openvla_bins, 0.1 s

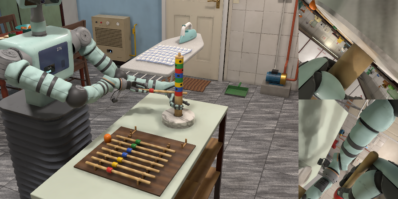R -17 -46 1696, 93 35 -8, 23 -42 88, 3, tips 14 30 104, 18 44 105, 3 47 106. L 176 32 1662, 73 28 -63, 69 -32 65, 36, tips 12 -15 105, 18 -64 105, 3 -63 105. Base. Camera 1657, -2 -90 -42

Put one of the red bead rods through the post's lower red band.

140 129 125 128 128 129 0 128 125 129 128 130 128 128 130 128 128 128 128 128 128 128 114 128 128 128 128 128 128 128 128 128 128 128 128
